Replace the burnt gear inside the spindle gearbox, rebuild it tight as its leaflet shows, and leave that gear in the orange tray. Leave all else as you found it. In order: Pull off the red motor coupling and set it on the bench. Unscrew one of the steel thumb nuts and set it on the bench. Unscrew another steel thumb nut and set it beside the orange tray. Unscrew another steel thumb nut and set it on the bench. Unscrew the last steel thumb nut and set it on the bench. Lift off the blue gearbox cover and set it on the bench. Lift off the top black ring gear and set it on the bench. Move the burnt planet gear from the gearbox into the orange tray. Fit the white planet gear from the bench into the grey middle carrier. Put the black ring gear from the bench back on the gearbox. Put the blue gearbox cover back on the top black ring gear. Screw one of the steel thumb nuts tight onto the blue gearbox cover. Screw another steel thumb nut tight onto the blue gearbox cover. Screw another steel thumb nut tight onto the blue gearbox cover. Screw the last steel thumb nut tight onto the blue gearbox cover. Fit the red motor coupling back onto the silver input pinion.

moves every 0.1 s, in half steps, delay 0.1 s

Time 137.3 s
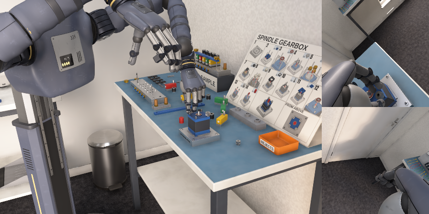C523 R494553430500600500587500451096t515488623i521606624m504606625r487607622l472604602e410540405 L520620523500600501480499598017t514470624i524438625m506437626r490460566l479461559e509534617

L501502502500554500500e506560510
L501500502498560501500
L501500502498562501500
L499500498500574500500
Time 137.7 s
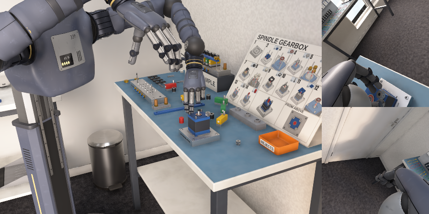C523 R494553431500600500587500451096t515488623i521606624m504606625r487607622l472604602e410539405 L520620524500600501519499598018t514470624i523437625m506437626r490460566l479461560e510544618

L498500497500590500500
L501500497498602501500e529516427
L502500499500608500500
L502500499500608500500
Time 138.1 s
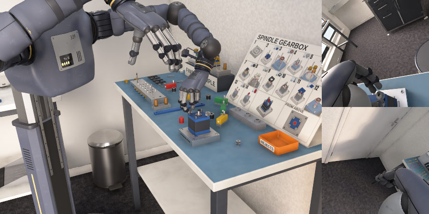C523 R494553430500600500587500451096t515488623i521606624m504606625r487607622l472604602e410540405 L520620523500600500575500566018t514470624i523437625m506437626r490460566l479461560e515549607

L499500498500608500500e521504402
Re502502499 L500502500502608499500
L500502500501608497500e508490410
L500506500501610497500
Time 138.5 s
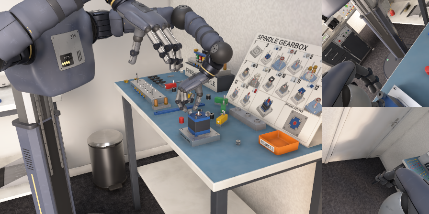C523 R494552430500600500587500451096t515488623i521606624m504606625r487607622l472604602e410540405 L520620523499600499599501489018t514470624i523437625m506437626r490460566l479461560e520551587

L502502499501610497500e498486434
L501504502502590496500
L501504502502560496500
L501504502502532499500
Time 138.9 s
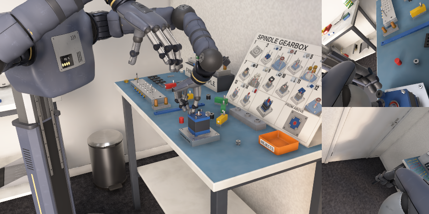C523 R494553430500600500587500451096t515488623i521606624m504606625r487607622l472604602e410540405 L520621523499600500564500423018t514470624i523437625m506437626r490460566l479461560e520549573

hold
hold
hold
Lm500502499
